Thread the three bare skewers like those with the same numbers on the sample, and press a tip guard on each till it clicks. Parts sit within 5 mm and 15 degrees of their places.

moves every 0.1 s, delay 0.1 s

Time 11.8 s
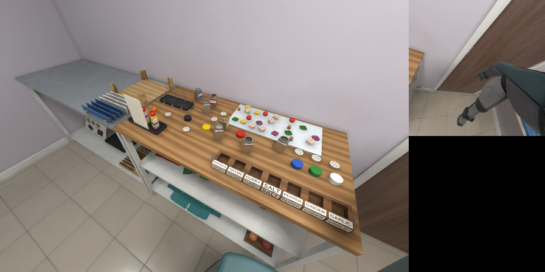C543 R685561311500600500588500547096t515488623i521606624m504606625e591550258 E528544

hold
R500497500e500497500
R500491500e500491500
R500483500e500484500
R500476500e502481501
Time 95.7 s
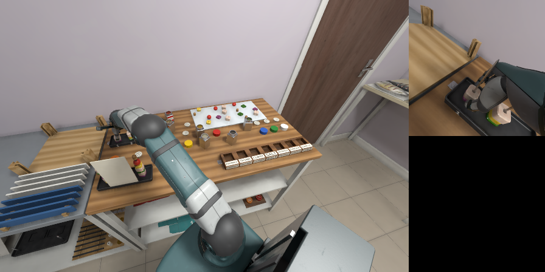C544 R369657409474596490457498590027t515518625i515576626m507543571e456576332 E458544

Rt501474498i501524497m499500503
Rt501481497i501516497
hold
hold
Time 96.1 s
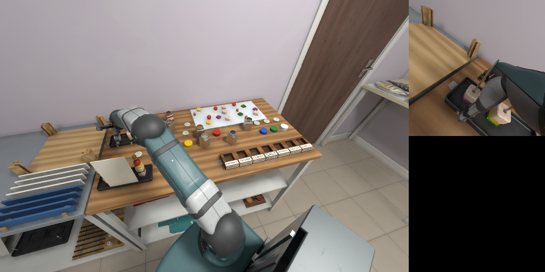C544 R369657409474596490457498590066t515491624i515602625m506543574e456576332 E458544

hold
hold
hold
R500492500t500504501i500498501
R500483500t500516501i500488502
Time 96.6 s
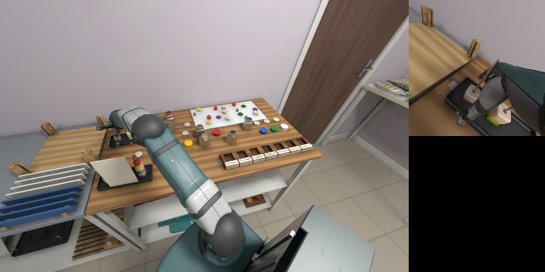C544 R369657409474596490457498590071t516488623i515605624m506543574e456576332 E458544

R500468500t500517499
R500456500t500514496i500487498
R500454500t500510490i500490492
R502460500t500511484i500489485
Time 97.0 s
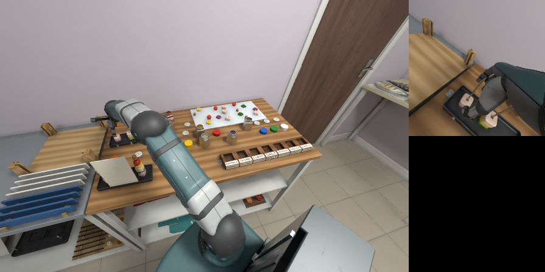C544 R369640409474596490457498590043t516508620i516587623m506543574e459571329 E458544

R507471502500501500500t499505491i500490485
R516482505500502500500t500505492i500497492
R531492510500504500500t500501499i500500499
R545499514500506500500t500503498i500499501m500500499
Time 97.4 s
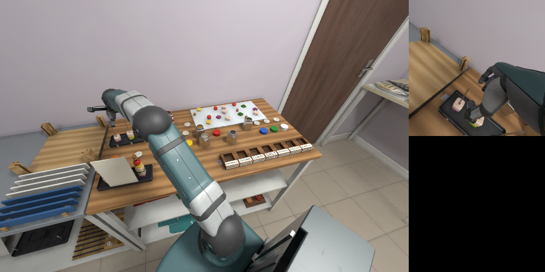C544 R376631411474596491460498592031t516515608i516580610m506543574e464565328 E458544

R552503516500508500500t500500499i500499499m501500500
R553505517500508500500t500502500i500498499m500500499
R554506517500508500500t500503500i500496499m500500497
R554506518499509499500t500505500i501495499
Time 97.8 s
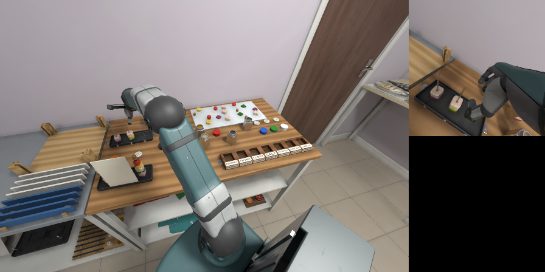C544 R395633417472596494470497595029t516516608i516578610m506543574e471559327 E458544

R555506518499509499500t500504499m500500497
R555507518500509499500t500504498i500497497m500500497
R555507517500509500500t500496499i500504499m500500503
R554506517500509500500
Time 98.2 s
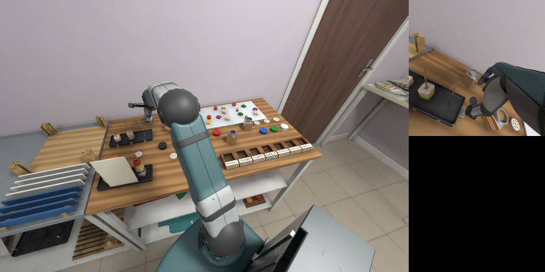C544 R417635425472596497483498598022t516521607i517573607m506543570e480555327 E458544

R554506518500509500500
R555506518500509499500
R556506517500509499500
R555506517500510500500
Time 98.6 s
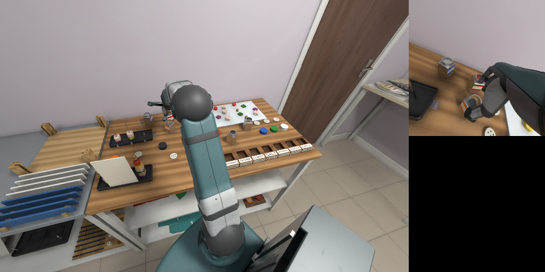C544 R443638433472596502498498600029t516516607i516578608m506543574e490552328 E458544

R555507517500510500500
R555506518500510500500
R555506518500510500500
R555506517500509499500
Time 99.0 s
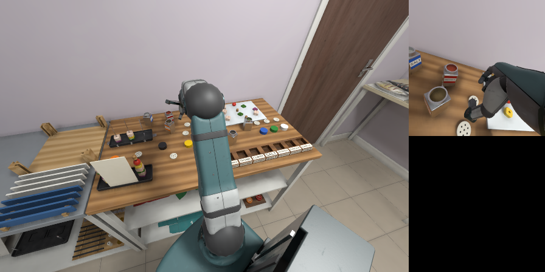C544 R465641440472596506513498599029t516516607i516578608m506543574e497553331 E458544

R555506517500509499500
R555506517500509500500
R555506516500510500500
R555507516500509500500
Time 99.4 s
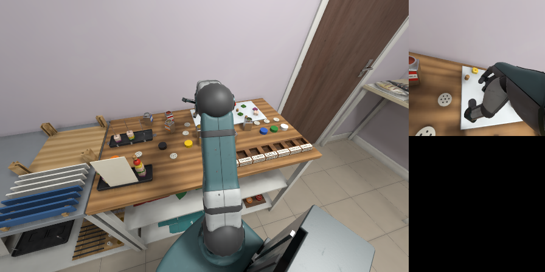C544 R488644448473596509527498596029t516516607i516578608m506543574e504555335 E458544

R555506517500509499500
R556506517501509500500
R555506517501509500500
R555506516500508500500
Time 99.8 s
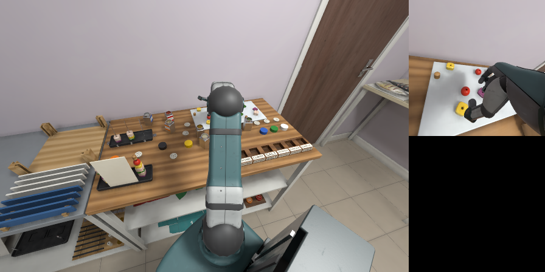C544 R508646454475596512538498593029t516516607i516578608m506543574e509559339 E458544

R555507516500508499500
R555506516500508500500
R555506516500508500500
R554506516501508500500
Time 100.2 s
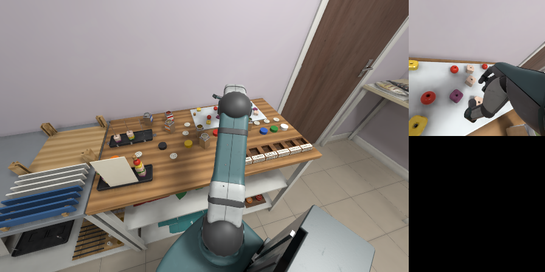C544 R533649462477596515550499587029t516516607i516578608m506543574e520568347 E458544

R553508516501507500500
R549509514500506499500
R538511511500505499500
R526512507501503500500
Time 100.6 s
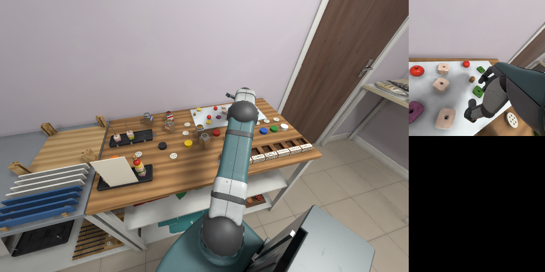C544 R551652468478596517557499582029t516516607i516578608m506543574e526577351 E458544

R513509503501502500500
R505504501
hold
hold
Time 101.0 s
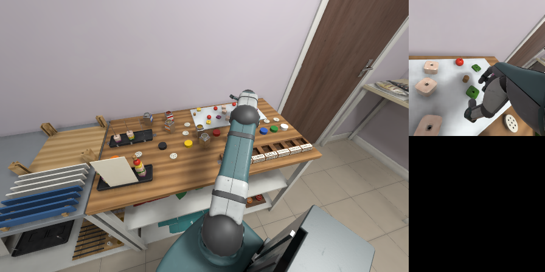C544 R556656470479596518559498581029t516516607i516578608m506543574e530582353 E458544

hold
hold
hold
R500500499
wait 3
R501504502
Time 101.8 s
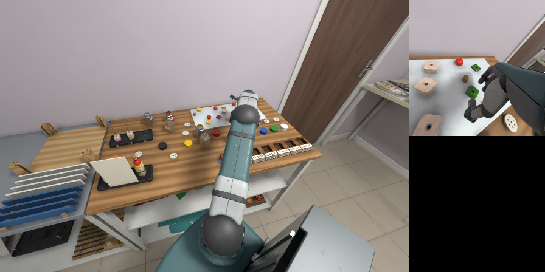C544 R557655470479596518559498581029t516516607i516578608m506543574e530582353 E458544

R503509505
R505516509
R506521510
R504520507500500500500
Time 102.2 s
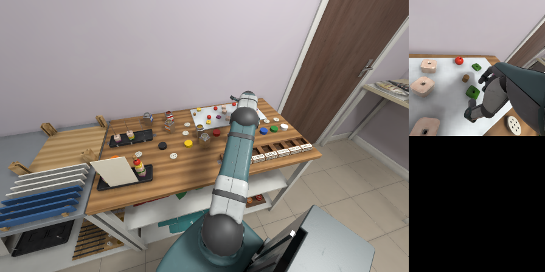C544 R558659472479596518559498581029t516516607i516578608m506543574e530586355 E458544

R502516503t500505500i500495500
R500509501
R500504500i500495500
Rt500504500i500495500
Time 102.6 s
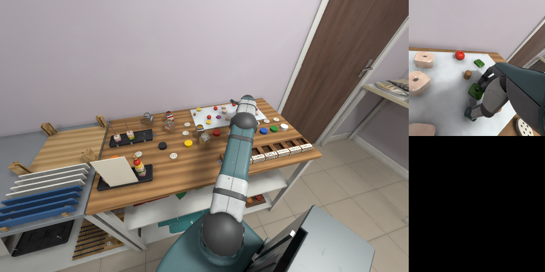C544 R559665474479596518559498581025t516519607i516574608m506543574e531593358 E458544

Ri501495500
Rt500503500i500495500
Ri501495500
Rt499498500i500499500
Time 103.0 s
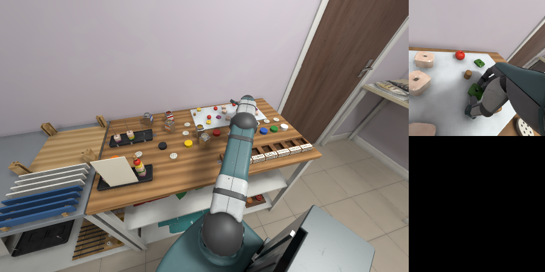C544 R559666474479596518559498581019t517521606i517569608m506543574e531593358 E458544

Rt499501500i500498499m500500499
Rt500503499i501497498m500500497
hold
R500501500t500505499i501495498m500500497
R500495500m500500497
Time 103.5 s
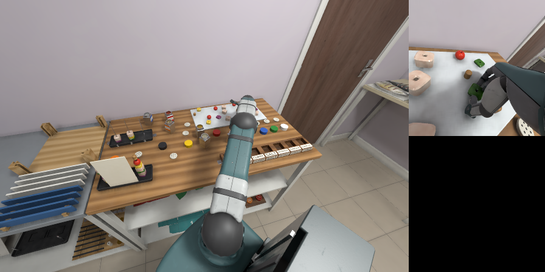C544 R559666474479596518559498581018t517523606i518567607m506543572e531593358 E458544

R498488499i500494499m500500497
R489482496500499500500t499502499i500495499m500500497
R477480492500497500500t499500499i500496499m500500497
R463482488500495500500
